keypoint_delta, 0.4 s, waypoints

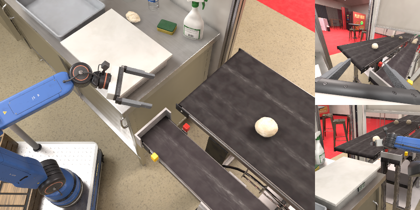R -77 942 614, 93 35 -6, -7 3 -100, 128. Camera 2036, -4 86 50, 100 5 0

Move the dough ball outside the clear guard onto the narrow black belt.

R606496476491524499489520499
